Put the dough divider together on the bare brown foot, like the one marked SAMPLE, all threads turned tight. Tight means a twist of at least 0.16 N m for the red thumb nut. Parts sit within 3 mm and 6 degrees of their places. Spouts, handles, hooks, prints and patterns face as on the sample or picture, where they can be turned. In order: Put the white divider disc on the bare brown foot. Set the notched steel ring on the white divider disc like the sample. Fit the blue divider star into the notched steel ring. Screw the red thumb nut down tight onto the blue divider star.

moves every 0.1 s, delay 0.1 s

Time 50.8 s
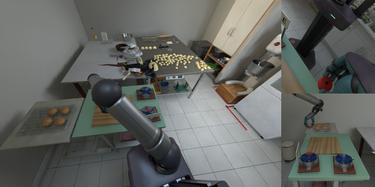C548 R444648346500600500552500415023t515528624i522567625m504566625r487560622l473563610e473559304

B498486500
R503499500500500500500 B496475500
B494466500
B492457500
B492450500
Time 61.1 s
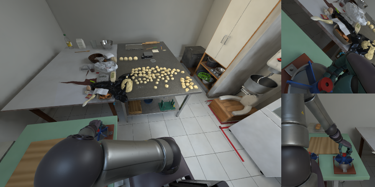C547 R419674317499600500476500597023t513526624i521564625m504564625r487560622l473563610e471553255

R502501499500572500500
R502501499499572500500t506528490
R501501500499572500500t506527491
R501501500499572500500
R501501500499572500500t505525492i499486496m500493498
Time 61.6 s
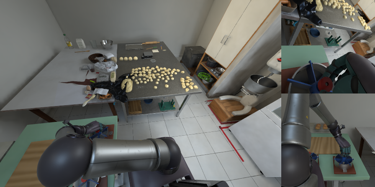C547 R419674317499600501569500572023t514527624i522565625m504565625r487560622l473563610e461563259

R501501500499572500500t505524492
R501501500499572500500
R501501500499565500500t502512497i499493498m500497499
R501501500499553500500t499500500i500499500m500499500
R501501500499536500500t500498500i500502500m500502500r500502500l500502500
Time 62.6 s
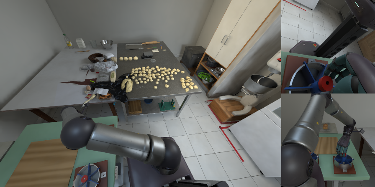C548 R420675316500600500592500460039t514520624i522574625m504574626r487572622l473575610e452578278

R501499499500498500500
R501499499500488500500m500499500
R501499499500475501500
R501499498500457501500
R501499498500442501500
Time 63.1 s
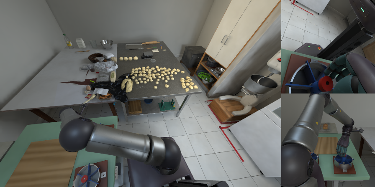C548 R420675316500600500597500475037t515520624i521573626m504573625r487574622l473576610e452577277

R501498498501433500500
R501498498501428500500
R501498498501427499500
R501498498501426499500
R501499498501426499500
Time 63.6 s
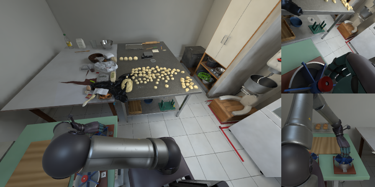C547 R420675316499600500577501563037t515520624i521573626m504573625r487574622l473576610e458568262

R501499498501426500500
R501499498501426500500e531469489
R502499498501426500500
R502499497500426500500
R503500496500426500500
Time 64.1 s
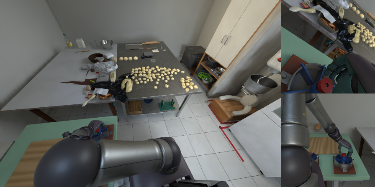C547 R419674317500600501485499599037t515520624i521573626m504573625r487574622l473576610e469555255

R504500496499426500500
R505500496499426500500
R505499497499426500500
R504499499500426500500e477516532
R504499501500426501500e477517543
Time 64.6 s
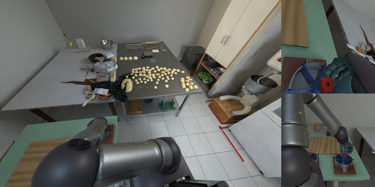C547 R419675316501600501407500537037t515520624i521573626m504573625r487574622l473576610e469556254

R504499501499427501500e477520547
R504499501499427500500e478523547
R504499502499427500500e479526544
R503499502499426500500e480529538
R503499503499426500500
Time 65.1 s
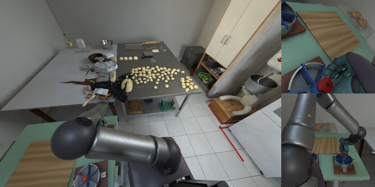C548 R420675315500600501420501440037t515520624i521573626m504573625r487574622l473576610e460564270

R503499502499426499500
R502499502499427499500
R501499502500427499500
R501499502500427499500
R500499501500427499500
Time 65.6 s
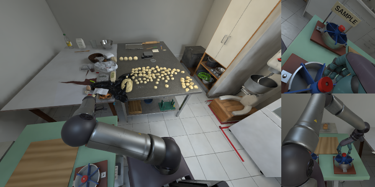C548 R420675316499600501511501401037t515520624i521573626m504573625r487574622l473576610e453575279

R500499500500427499500
R500499499500427499500
R500499499500429499500t500505500i500493500m500494500r500494500l500496500
R500499499500440499500t500502500i500498500m500499500l500493500e497507462
R500499499500454500500t501513498i500492498m500496499r500494500e498508462
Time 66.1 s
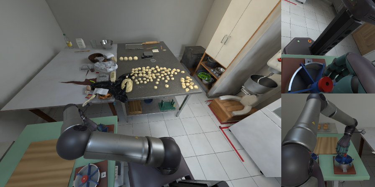C548 R420675316500600500590500457032t515523624i521570626m504570625r487571622l473574610e450582272

R500499499500472500500t500503501i500494500m500495500r500495500
Rt500497500i500496500m500495500r500495500l500495500
Ri500502500m500496500
Rt500508498i500495498m500499499r500496500l500495500
Rt502523494i499488497m500496498
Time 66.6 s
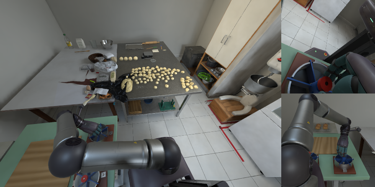C548 R420674316500600500599500488029t515523624i521568625m504566625r487563622l473565610e449584262

Rt503534488i499481494m500493497
R502499500500507500500t502523493i499486496m500494498
R502499500500518500500i500485496
R503499500500534500500t503521493
R503500500500551500500t503525491i499483495m501493498
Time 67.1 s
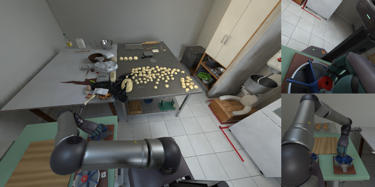C548 R420674316500600500597500478022t514529624i521567625m504565625r487561622l473563610e449584264

R503500500500563500500t504528489i499482494m501493497
R503500500500570500500t505530488i499481494m501492497
R503499499499573500500t505529489i499482494
R503499499499574500500t506528489
R503500499499575501500t506527490i498483495m500493498
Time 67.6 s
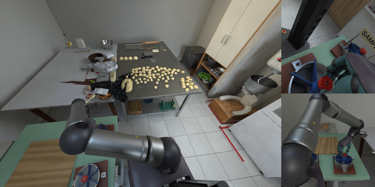C548 R420674316500600501545501411022t513529624i522566625m504565625r487561622l473563610e450583275

R503500499499575501500i498484495e512475498
R502500498500575500500t506526491
R502500498500575500500t506525492i499484495
R502500498500574500500t506524492m500494498
R502500498499574501500t505524492i500485495e517472467
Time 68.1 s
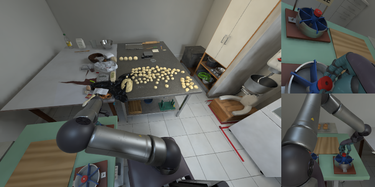C548 R420674316500600501446501416022t515528624i521567626m504565625r487561622l473563610e454573275

R502500498499574501500t505523492m500495498
R502500498500575501500t504523492
R502500497500575500500e521480448
R502500497500575500500
R502500498500572500500e523487451
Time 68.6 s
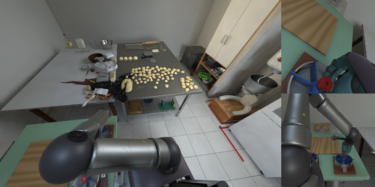C548 R419675316500600500400500503022t515528624i522566625m504564625r487561622l473563610e462562260

R502500498500569501500
R501500498500565501500
R500499499501563501500e519474522
R500499499501562500500t506524491
R500499499501565500500
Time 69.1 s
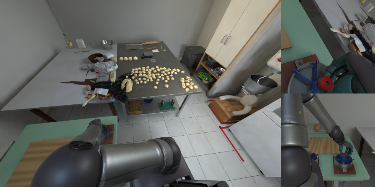C547 R419675316499600500443500582022t514528624i522566625m503564625r487561622l473563610e471554252

R500499499500569500500t506526490i498485495
R500500499499572500500
R500500499499574500500t506528490i499485495
R501500499499574500500
R501500499499574500500
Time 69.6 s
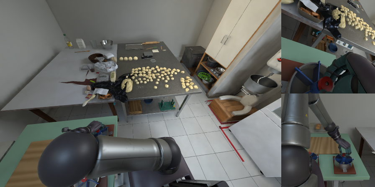C547 R419675317499600501536500593022t514528624i521566625m503564625r487561622l473563610e466557259

R501500500498574500500
R501500500498574500500t506526491
R501500501498574499500
R501500501499573499500t505523492i499485495
R502500501499564499500t502510497i500493498m500498499
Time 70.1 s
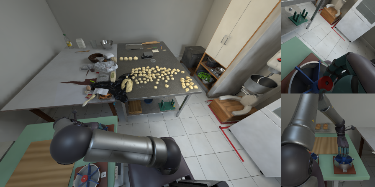C547 R420675316499600501598501517022t515529624i521567625m503565625r487561622l473563610e455571269

R502499500499551500500t500499500i500501500m500501500
R502499500499534500500t500497500i500502500m500502500r500503500l500503500
Rt500496500i500504500m500504500r500505500l500505500
Rt501493500i500507500m500508500r500510500l501510500
Rt501493500i500505500m501507500r500510500l500509500
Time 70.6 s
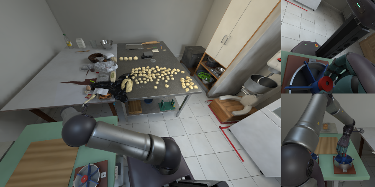C548 R420675316500600500592500462030t514524624i521570625m503568625r487565622l473567610e453576280

Rt501496500i500502500m501504500r500508500l499507499
Rt500499501
Rt500501501i500499500
Rl500501500
hold
R502500499
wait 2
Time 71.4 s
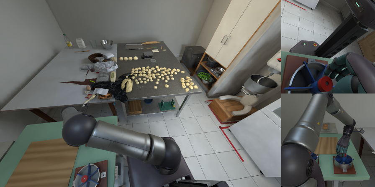C548 R420675316500600500592500461038t515520625i521573625m504574625r487574622l473576609e453576280

hold
R501499499500489500500
R501499499500475500500
R500498498500457500500
R500498498500442500500
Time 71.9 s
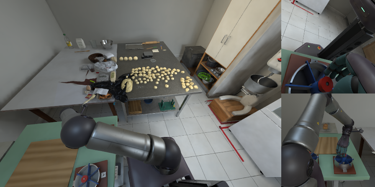C548 R420675316500600500597500475038t515520625i521573625m504574625r487574622l473576609e453576279

R500498498501433500500
R500499499501428500500
R501499498501426500500
R501499498501426499500
R501498498501426499500
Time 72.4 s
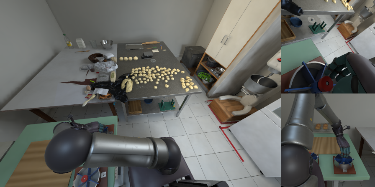C547 R420675316499600500577501564038t515520625i521573625m504574625r487574622l473576609e458567265

R501498498501426499500
R501499498501426500500
R502499498500426500500
R502500497500427500500
R504500497500428500500
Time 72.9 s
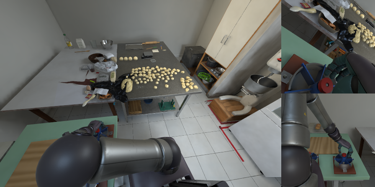C547 R419675317500600501485499599038t515520625i521573625m504574625r487574622l473576609e469555257

R504501496499428500500e495512476
R505500496499428499500e485519488
R505499497500427500500e480519509
R504498500500426501500e477517530
R504498501500426501500e477517544
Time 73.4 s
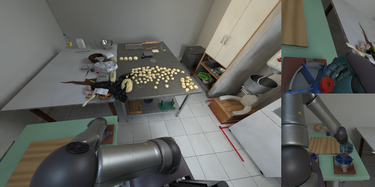C547 R419675315501600501408501539038t515520625i521573625m504574625r487574622l473576609e468557252

R503499502499426501500e477519550
R504499502499427500500
R504499502499427500500
R504499502499427500500e480529539
R503499502499426500500e480532532
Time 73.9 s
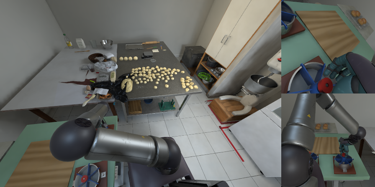C548 R420675315500600501419501441038t515520625i521573625m504574625r487574622l473576609e460564269

R503499502499426499500
R502499502499426499500
R502500502499427499500
R501500501500427499500
R501499501500427499500
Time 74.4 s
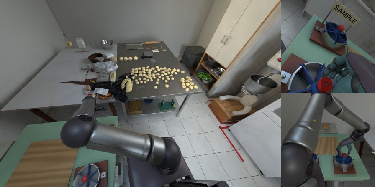C548 R420675316499600500510500401038t515520625i521573625m504574625r487574622l473576609e453576278

R500499500500427500500e488523480
R500499500500427499500
R499499499500429499500t500505500i500496500m500496501r500495500l500495500e494514460
R500499499500439499500t500511500i500489500m500489501r500489500l500489500
R500498499500453500500t500504499i500499500m500499500r500495500l500495500e500505464
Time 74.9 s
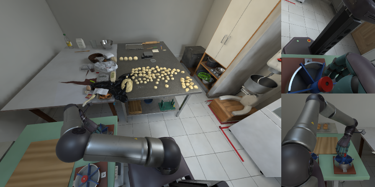C548 R420675316500600500590500456033t515523625i521571625m504572625r487572622l473573609e449584271

R501499499500470500500t501515496i500493498m500497498r500495500l500495500
Rt502526491i499487496m500496497
Rt503534486i499482494m500491497
Rt503532487i499481494m500493498
Ri499480494r500499500l500499500
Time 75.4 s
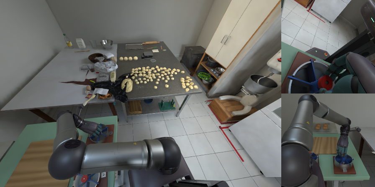C548 R419675316500600500599500489022t516530623i521568625m504566624r487564622l473566609e449585261

hold
R503499500501506500500
R503499500500517500500m501493498
R503499500500533500500
R503499499500550500500
R503499499500563500500
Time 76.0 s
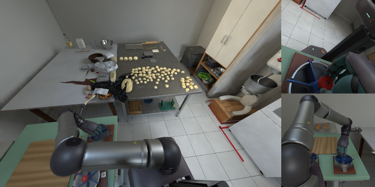C548 R420675316500600500597500475022t515530624i521568625m504566624r487564622l473566609e449586264

R503499499500571500500
R503499499499574500500
R503499498499575501500
R503499498499576501500
R502499497499576501500
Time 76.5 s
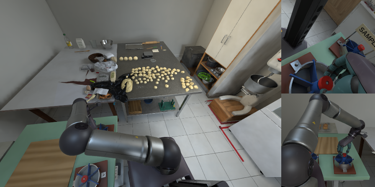C548 R420675316500600501539501408022t513530624i521567625m504566624r487564622l473566609e450583275

R502499497499576500500t506530488i500482495e513473492
R502499497499576500500
R501499497499575501500
R501499497499575501500t506529489i499483495m500494498e517472467
R501499497499575501500t506528489i498484495
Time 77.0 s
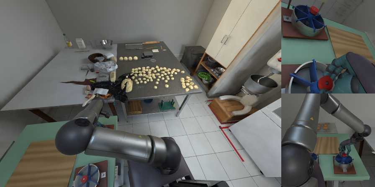C548 R420675316500600501440501420022t513529624i522567625m505566624r487564622l473566609e455571272

R501499497499576501500t507527489i498485495
R500499497499576501500t507527490m500495498e521480448
R500500498500576501500
R501499498500573501500e523487450
R501499498500569501500t506529489
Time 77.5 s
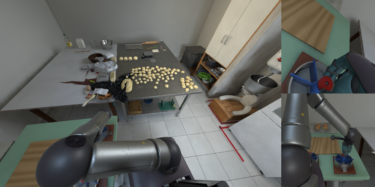C548 R419675316500600500401500510022t515529624i521567625m504566624r487564622l473566609e462562255

R501500498500565501500
R499499499500562501500t506529488i500483494m500494498
R499499500500561501500
R499498500500563501500t507531487i499481494e502492528
R499499500500567501500
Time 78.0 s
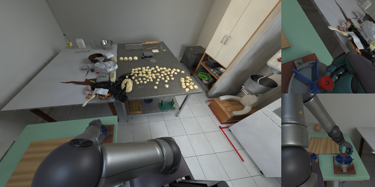C547 R419675316500600500446500584022t514529624i522567625m504566624r487564622l473566609e471553255

R500499499500571500500t507533486
R501499500499574500500i499483494e473525513
R501499500499575500500t507532487
R501499500499575501500t507531488
R501500500499575500500
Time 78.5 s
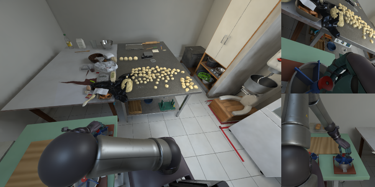C547 R419675316500600501538499592022t514529624i520567625m504566624r487564622l473566609e465559260

R502500500499575500500
R502500501499575500500t506529488
R502500501499575500500
R503499500499569500500t503516495i500490497m500497499
R503499500499557500500t500502500i500499500m500499500
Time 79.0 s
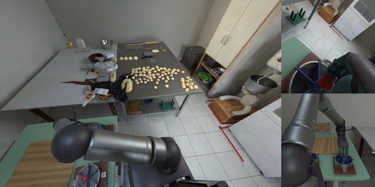C547 R419675316499600501599500514022t516530624i520568625m503566624r487564622l473566609e454573272

R503499500499540500500t500498500i500502500m500502500r500502500l500502500
R502499500499523500500t500497500i500504500m500504500r500505500l500505500
Rt501492499i500507500m500508500r500510500l500510500
R501499499500505500500t501492500i500504500m500506501
Rt500494500i500501500m501503501
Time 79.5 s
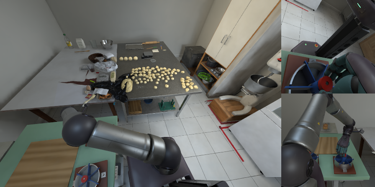C548 R420675316500600500593500462031t515525624i520572625m503570624r487569622l473571609e453576280

Rt500499500
Rt500501500i501499500
R502499499500499500500
R502499499500489500500
R501500499500477500500
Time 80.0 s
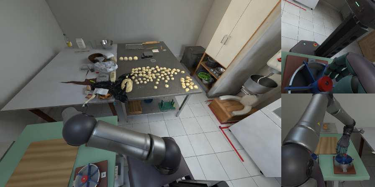C548 R420675316500600500592500461038t515520624i521573625m504573625r487574622l473576609e453576281

R501500499500460500500
R501500499500446500500
R501499499500437500500
R501498498500432500500
R501498498501430500500
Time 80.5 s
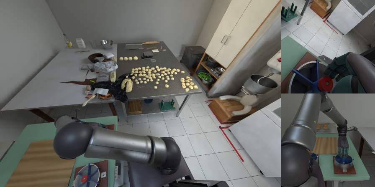C548 R420676316499600500597501523038t515520624i521573625m504573625r487574622l473576609e454573272

R501498498501430500500e525467471
R501499498501430500500
R501499498501430500500
R501499497501430500500
R501499498501430500500
